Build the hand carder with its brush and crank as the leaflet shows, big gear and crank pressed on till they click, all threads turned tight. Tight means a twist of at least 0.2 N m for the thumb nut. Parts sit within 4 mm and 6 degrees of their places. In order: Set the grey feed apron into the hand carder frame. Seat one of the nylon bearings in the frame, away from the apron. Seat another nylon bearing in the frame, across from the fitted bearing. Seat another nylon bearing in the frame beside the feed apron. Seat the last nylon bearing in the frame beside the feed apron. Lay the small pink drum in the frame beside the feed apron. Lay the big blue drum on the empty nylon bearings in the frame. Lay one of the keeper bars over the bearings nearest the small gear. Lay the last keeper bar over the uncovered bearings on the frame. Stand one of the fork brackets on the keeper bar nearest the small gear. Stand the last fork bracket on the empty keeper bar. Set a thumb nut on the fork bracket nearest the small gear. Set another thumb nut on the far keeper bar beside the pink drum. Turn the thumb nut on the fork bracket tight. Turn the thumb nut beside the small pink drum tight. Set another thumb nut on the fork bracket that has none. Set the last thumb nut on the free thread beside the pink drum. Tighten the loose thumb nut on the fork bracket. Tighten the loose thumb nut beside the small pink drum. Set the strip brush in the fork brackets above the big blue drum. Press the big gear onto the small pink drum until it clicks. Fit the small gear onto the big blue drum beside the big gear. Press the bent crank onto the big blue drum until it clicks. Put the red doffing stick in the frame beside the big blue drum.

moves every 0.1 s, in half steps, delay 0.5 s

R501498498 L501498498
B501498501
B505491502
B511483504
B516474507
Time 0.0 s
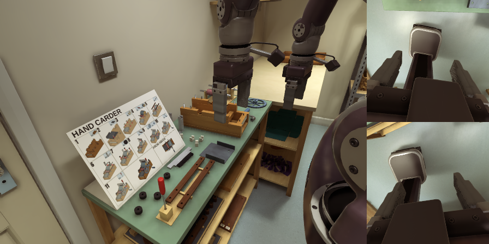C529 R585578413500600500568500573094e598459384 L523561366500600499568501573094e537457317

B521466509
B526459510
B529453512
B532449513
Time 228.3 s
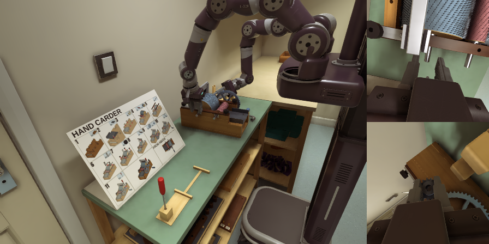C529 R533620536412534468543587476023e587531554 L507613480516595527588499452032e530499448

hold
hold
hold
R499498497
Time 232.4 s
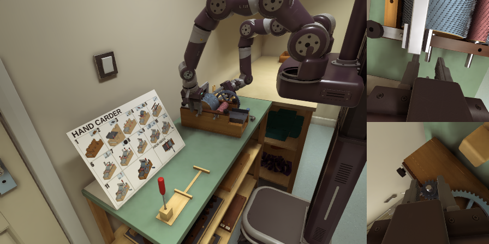C529 R532619533412535468544587475035e585530552 L506613480516595527588499452032e530499448

R540496464536434484500
R547500463539430483500
R552502460539430483500
R555506459539432483500
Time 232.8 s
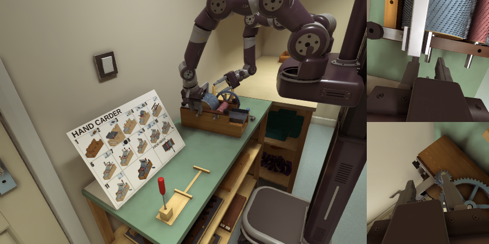C529 R538606538413536467545587478050e591516556 L507613481516595527588499452032e530499448

R557506460539432483500
R556506462538432485500
R555504464539432494500
R553504465537432504500
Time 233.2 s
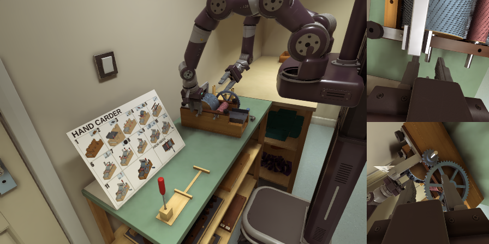C529 R546603530438556445553582522050e593503553 L506613481516595527588499452032e530499448

R549502463533432515500
R546502464532432523500
R544502464530432527500
R544502466529434529500
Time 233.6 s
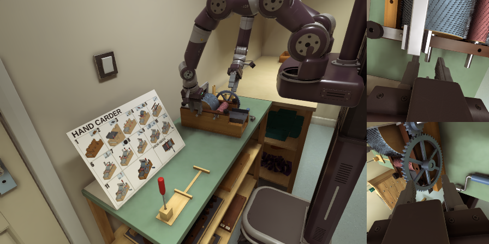C529 R558604522474577442539564567050e589494544 L506613481516595527588499452032e530499448

R540502469528434528500
R537506472528434526500e498492463
R531512476528436526500
R528520479526440525500
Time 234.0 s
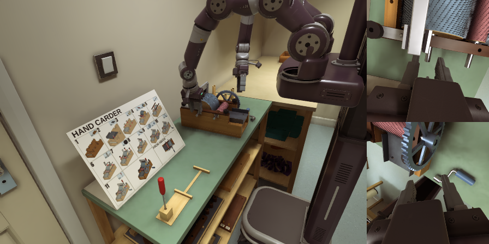C529 R569605515491589455494544589050e587486534 L506613481516595527588499452032e530499448

R528540477519458518500
R530562478510480508500
R520580487503492503500
R508586497
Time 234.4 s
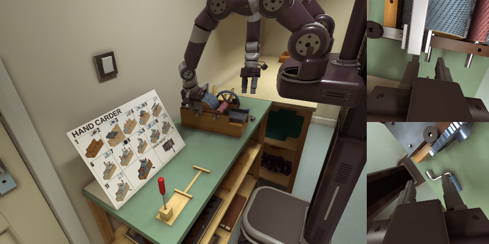C529 R577606509489595470444519581050e587482525 L506613481516595527588499452032e530499448

R504574500
R503554499
R503528499
hold
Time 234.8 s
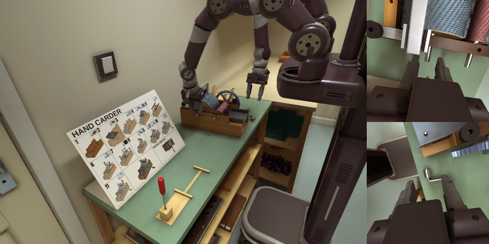C529 R583615505484597480421500561050e589490519 L507613480516595527588499452032e530499448

hold
hold
R506520502500502500490
R507544505
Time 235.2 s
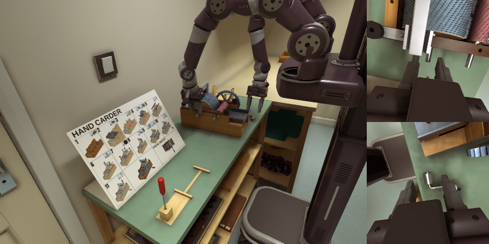C529 R584631504484597479420500560050e585507520 L506614481516595527588499452032e530499448

R506550502498502499500
R504544501
R502526501
R503506499502500501460
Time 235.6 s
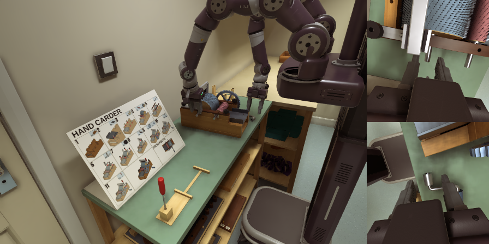C529 R584632504484597480420499560050e585508520 L506613480516595527588499452032e530499448

R503498499
hold
hold
hold
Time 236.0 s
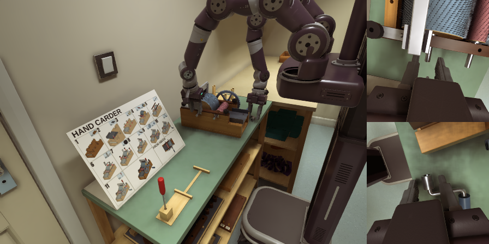C529 R584642505485596479421501561040e583518522 L506613481516595527588499452032e530499448

hold
Re478502506
Re466506515 Le501502498
hold
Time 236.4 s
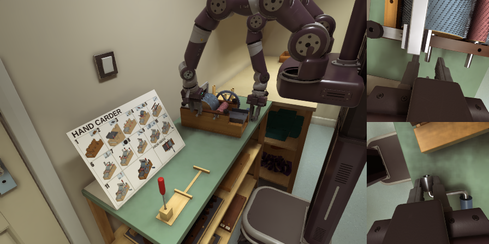C529 R584643505484597479421500561021e583519522 L506613481516595527588499452032e530499448

hold
hold
hold
R501498498
R500490500
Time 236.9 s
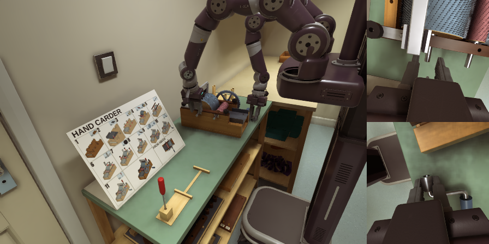C529 R584643505484597479421500561021e580520523 L507613480516595527588499452032e530500448

R500466500
R502438501
R501410503
R494402515503498499500
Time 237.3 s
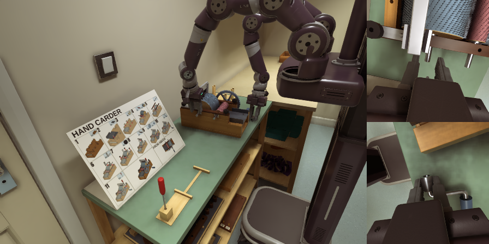C529 R584643505484597479421500561021e579520524 L506613481516595527588499452032e530500448

R477422547515496495500
R460452581526496493500
R447478602530496490500
R440494608526496489500
